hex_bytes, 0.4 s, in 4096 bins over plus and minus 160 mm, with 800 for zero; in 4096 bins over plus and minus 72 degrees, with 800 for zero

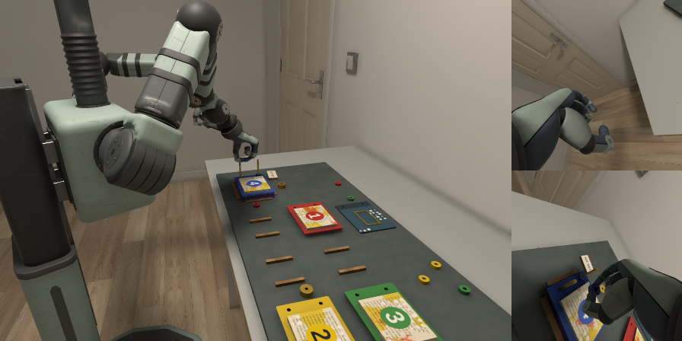R -37 371 950, 0 100 0, 84 0 55, 7, tips 15 25 90, 15 51 91, 5 38 52, -9 36 47. L -213 334 1263, 0 100 0, -69 0 -72, 17, tips 14 -19 90, 14 -60 91, 6 -36 63, -8 -34 56. Base. Camera 469, -1 39 92, 100 2 0

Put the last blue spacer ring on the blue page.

9107E580A800800800FFF8008008008008008008008008008008008007FC800801800800800C7B800800800800800800800800800800800800800800800
